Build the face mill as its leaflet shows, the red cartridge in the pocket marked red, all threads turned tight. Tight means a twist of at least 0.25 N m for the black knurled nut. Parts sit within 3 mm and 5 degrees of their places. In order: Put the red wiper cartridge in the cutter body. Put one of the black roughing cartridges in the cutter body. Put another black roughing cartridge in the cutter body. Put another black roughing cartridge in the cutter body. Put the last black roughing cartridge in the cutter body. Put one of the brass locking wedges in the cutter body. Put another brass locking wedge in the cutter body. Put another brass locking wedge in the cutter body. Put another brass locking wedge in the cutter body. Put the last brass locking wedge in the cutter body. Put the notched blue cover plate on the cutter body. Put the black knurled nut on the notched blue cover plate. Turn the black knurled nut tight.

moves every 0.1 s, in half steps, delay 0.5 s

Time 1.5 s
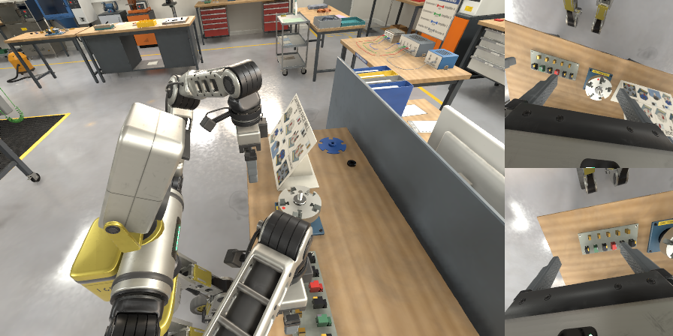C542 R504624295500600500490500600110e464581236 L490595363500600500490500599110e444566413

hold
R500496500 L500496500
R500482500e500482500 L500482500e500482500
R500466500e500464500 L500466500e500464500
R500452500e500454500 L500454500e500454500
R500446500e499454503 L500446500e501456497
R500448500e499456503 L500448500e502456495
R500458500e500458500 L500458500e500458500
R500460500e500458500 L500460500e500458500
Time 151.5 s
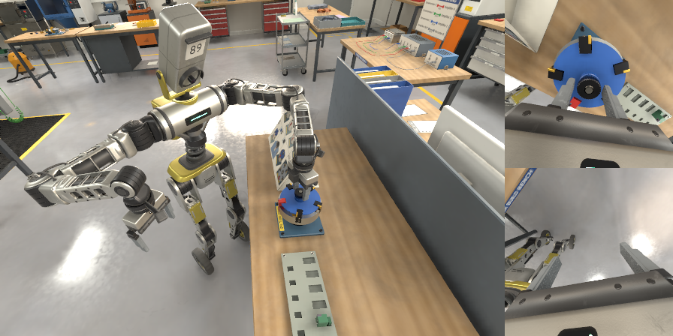C542 R417645349500600500460500408110e348606364 L530660393500600500552500414051e531602465

L500500500500382500500e498490501
L500500500500382500500
L500498500500384500500
L500500500500384500500e498492501
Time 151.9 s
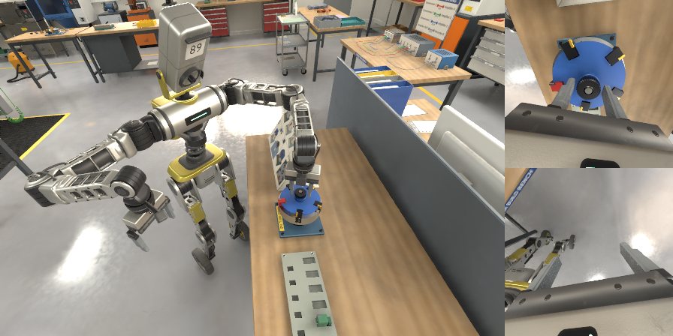C542 R417645349500600500460500408110e348606364 L530660393500600500598500483051e531601465

L500500500500384500500
L500500500500384500500
L500500500500384500500e497490499
L500500500500382500500
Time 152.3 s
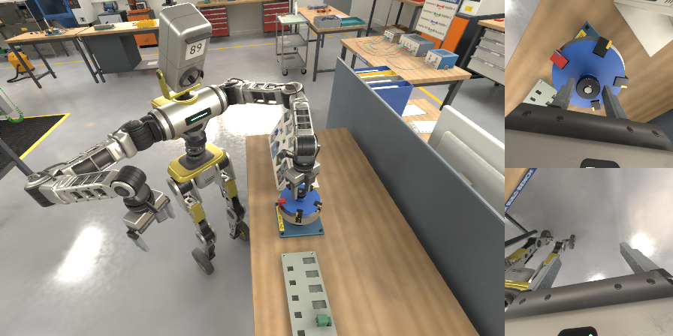C542 R417645349500600500460500408110e348606364 L530660393500600500578500563051e531599465

L499500498500386500500
L500500500498408501500
L500500500500434500460e498492501
L501500502500462500460
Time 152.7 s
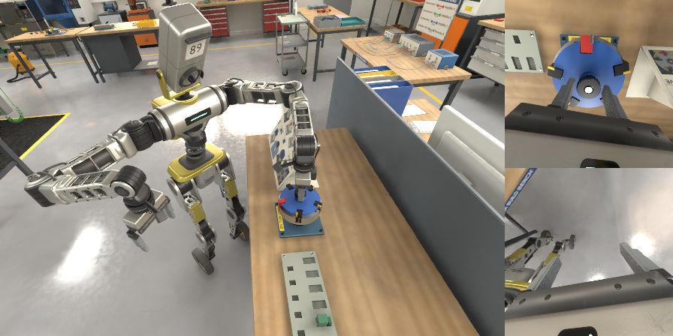C542 R417645349500600500460500408110e348606364 L530660393500600500504500600051e530598465

L499500498500486500460
hold
L500500500500506500500
L500500500500526500500
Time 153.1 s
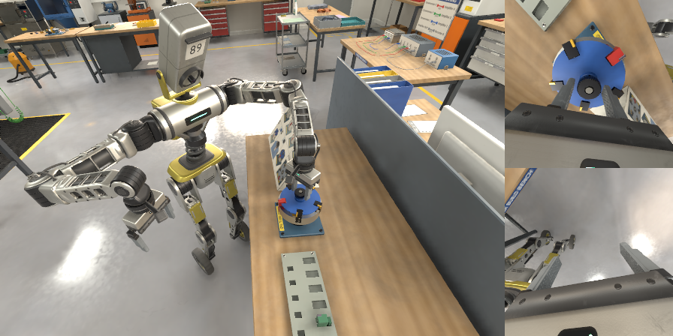C542 R417645349500600500460500408110e348606364 L530660393500600500432500573051e530597464

L500500500500550500500
L499500498500580500500
L499500498500602500500e500504500
L500500500500614500500
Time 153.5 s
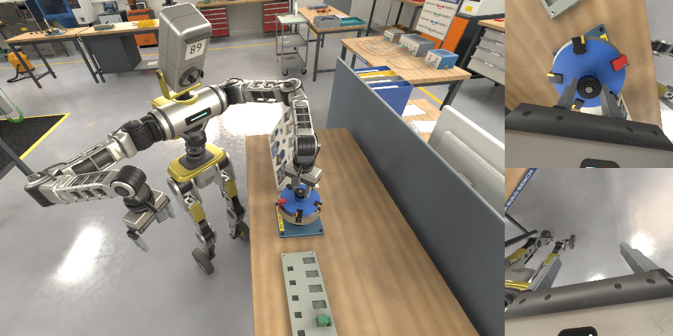C542 R417645349500600500460500408110e348606364 L530660393500600500421500561041e530596464

L500500500500616500500
L500500500500616500500e502506504
L498500501500618500500
L498500501500618500500
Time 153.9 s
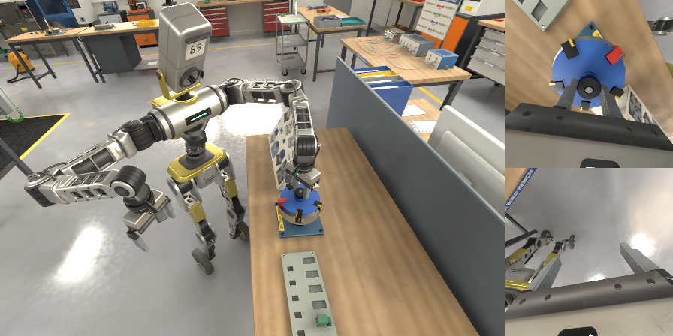C542 R417645349500600500460500408110e348606364 L530660393500600500446500584041e530597464

L498500501500616500500e501502502
L499500503500616500500
L499500503500618500500
L501500502500618500500
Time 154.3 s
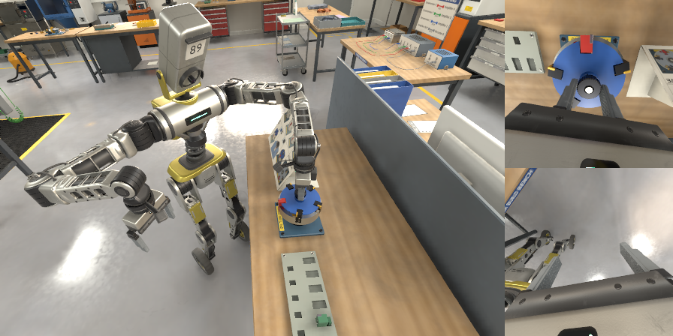C542 R417645349500600500460500408110e348606364 L530660393500600500526500596041e530599464

L501500502500616500500e501502502
L501500502500616500500
L502500504500616500500
L502500504500616500500
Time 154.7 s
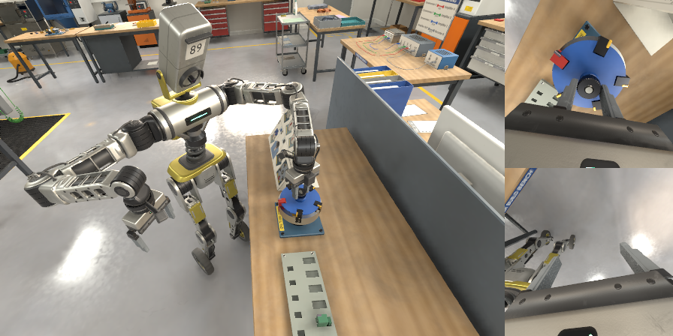C542 R417646349500600500460500408110e348606364 L530661393500600500590500543041e531600465

L504500503500618500500e501500502
L504500503500618500500
L504500503500616500500
L503500501500616500500
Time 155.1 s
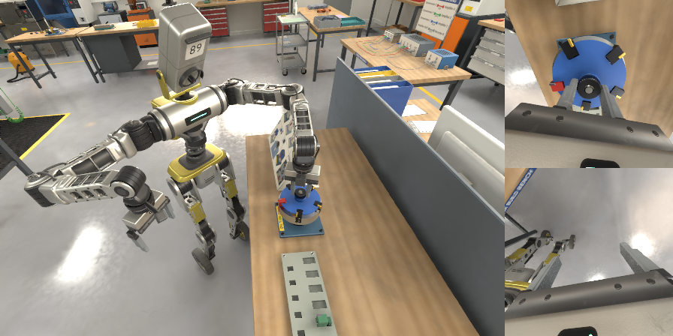C542 R417646349500600500460500408110e348606364 L530661393500600500592500460041e531601465

L503500501499616498500e501500502
L503500501499616498500
L504500500499612498500
L504500500500594500500
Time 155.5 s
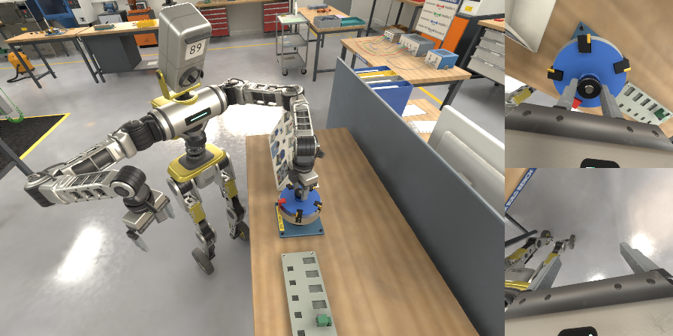C542 R417645349500600500460500408110e348606364 L530661393500600500530500405041e531602465

L504500498499568498500e499494498
L502498499499536498500
hold
L502498499500502500500
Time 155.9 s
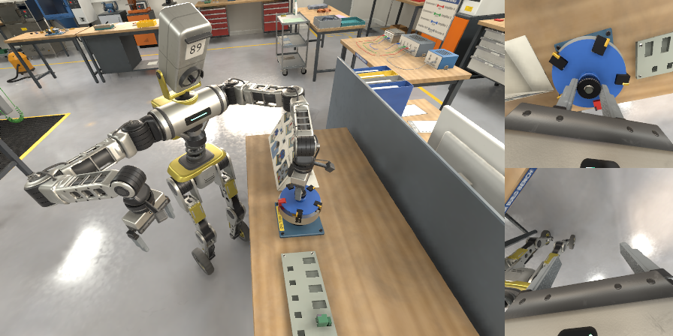C542 R417645349500600500460500408110e348606364 L530661393500600500448500415041e531603465

hold
hold
L502498499499500498510
hold
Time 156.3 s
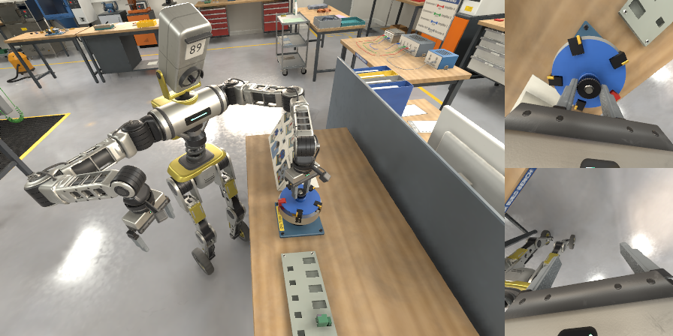C542 R417645349500600500460500408110e348606364 L530661393500600500413500451041e531603465

hold
hold
L500502500501496502500
L500502500501476502500
L500500500500450500500
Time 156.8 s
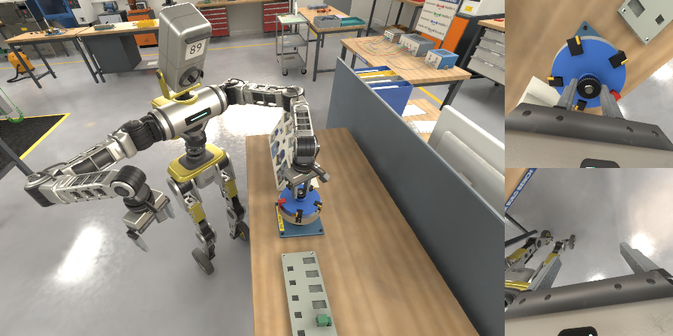C542 R417645349500600500460500408110e348606364 L530661393500600500412500452051e531603465

L500500500500420500500
L500500500500396500500
L500500500500386500500e499492498
L500500500500384500500
L500500500500384500500
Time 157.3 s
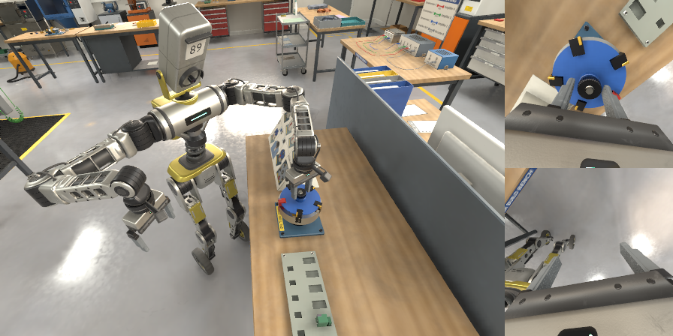C542 R417645349500600500460500408110e348606364 L530661393500600500416500446051e531603465

L500500500500384500500
L500500500500384500500e499494498
L500500500500382500500
L500500500500382500500e498490496
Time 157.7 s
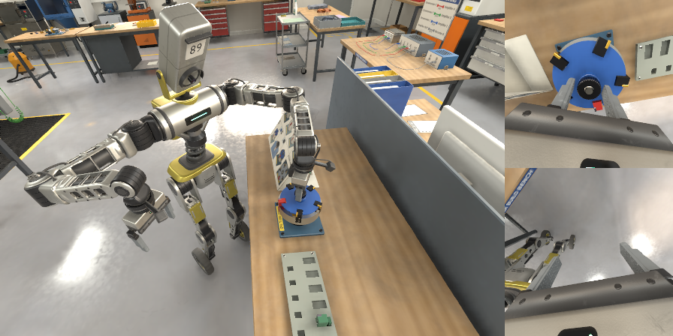C542 R417645349500600500460500408110e348606364 L530661393500600500470500405051e531603465

L498500501500384500500
L500500500500384500500
L500500500500384500500e498494496
L500500500500384500500
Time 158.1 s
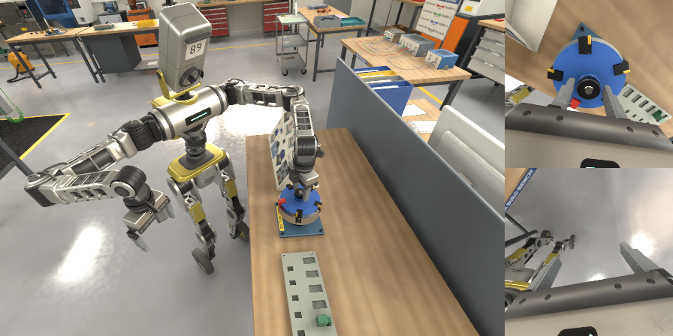C542 R417645349500600500460500408110e348606364 L530661393500600500551500414051e531602465

L500498500500384500500
L500500500498382501500e500492500
L500500500498382501500
L500500500500384500500
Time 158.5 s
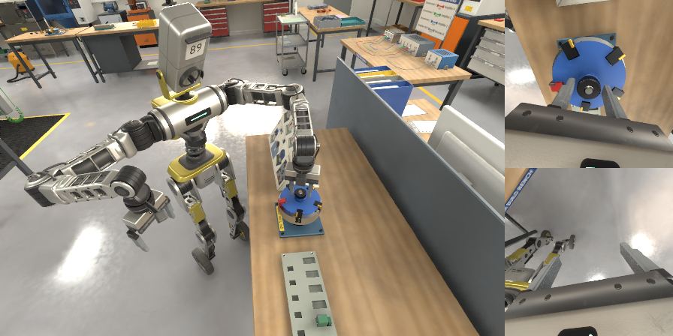C542 R417645349500600500460500408110e348606364 L530661393500600500598500483051e531601465

L500500500501384502500e496492497
L500500500500384500500
L500498500500384500500
L498500501500384500500e498490501
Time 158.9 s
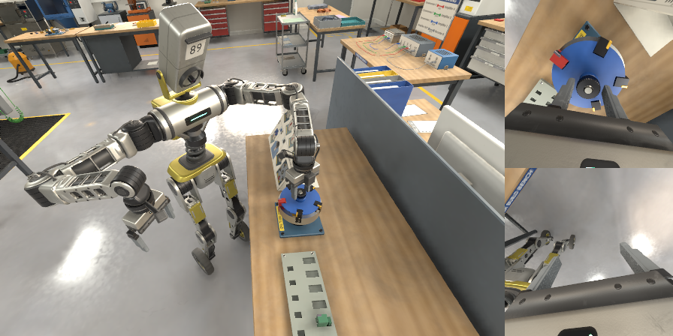C542 R417645349500600500460500408110e348606364 L530661393500600500578500563051e531600465

L500502500500386500500
L499500498500406500500
L500500500500432500460
L500500500500464500460
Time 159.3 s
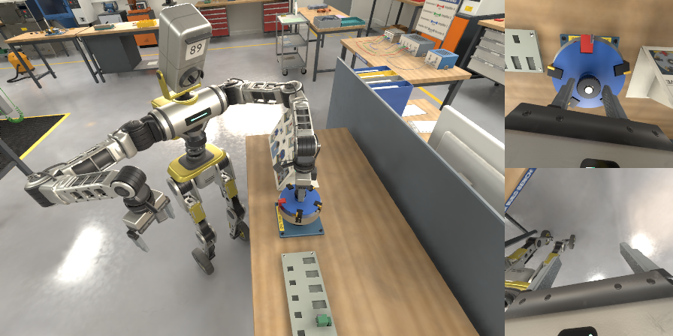C542 R417646349500600500460500408110e348606364 L531661393500600500504500600051e530598465

L500500500500488500460
hold
L500500500500504500500
L501500502500524500500
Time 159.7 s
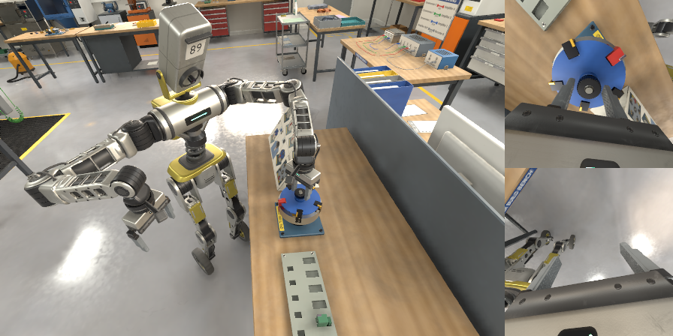C542 R417645349500600500460500408110e348606364 L530661393500600500432500573051e530597464

L501500502500550500500e501498502
L500500500500580500500
L500500500500604500500
L500500500500614500500e502508504
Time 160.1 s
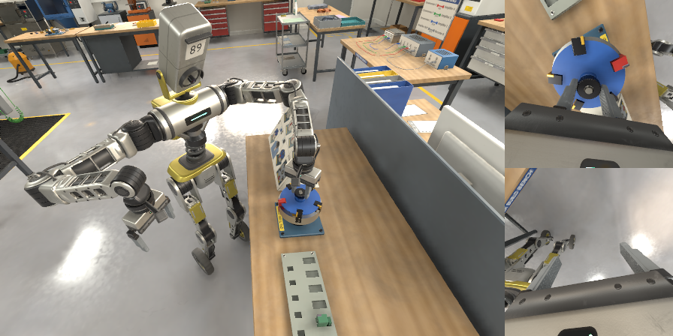C542 R417645349500600500460500408110e348606364 L530661393500600500421500561041e530597464

L501500502500616500500
L501500502500616500500
L501500502500616500500e502504504
L500500500500618500500
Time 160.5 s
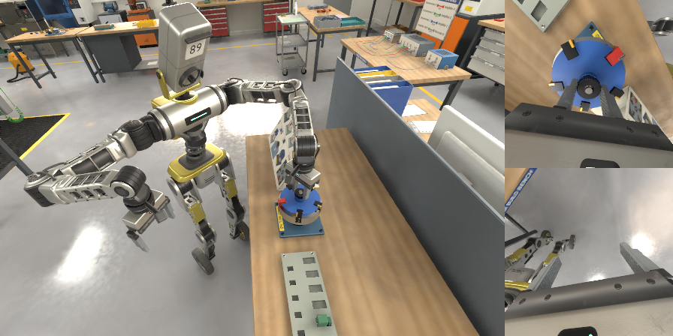C542 R417645349500600500460500408110e348606364 L530661393500600500446500584041e530597464

L500500500500618500500
L501500502500616500500e502504504
L501500502500616500500
L501500502500616500500
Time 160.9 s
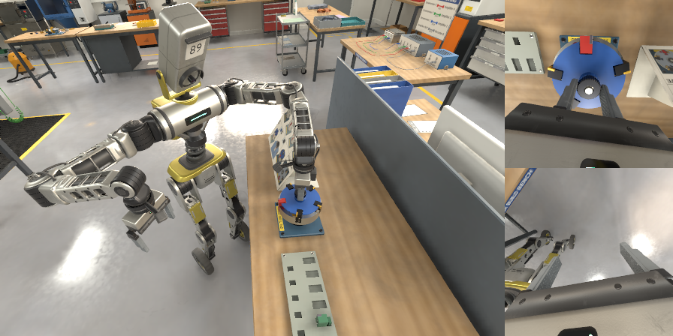C542 R417646349500600500460500408110e348606364 L530661393500600500527500596041e531599465

L501500502500618500500e501504497
L501500502500618500500
L501500502500616500500
L501500502500616500500e501500502
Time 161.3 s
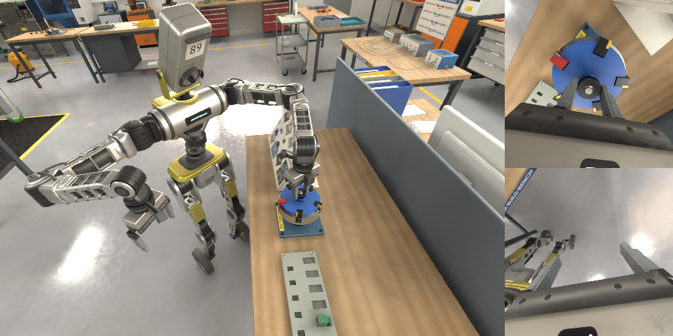C542 R417645349500600500460500408110e348606364 L530661393500600500590500543041e531600465

L501500502500616500500
L501500502500616500500
L501500502500618500500
L501500502500618500500e500502500
